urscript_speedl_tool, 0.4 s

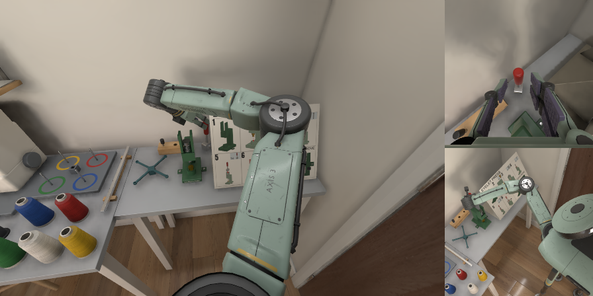R -94 406 628, 38 73 57, 83 1 -56, 45. Base. Camera 583, 0 66 75, 100 0 0

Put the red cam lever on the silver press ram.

speedl(in_tool([-0.001, -0.003, 0.020, 0.02, 0.07, -0.06]), a=5)
rq_move(160)
set_base([0.000, 0.000, 0.000])
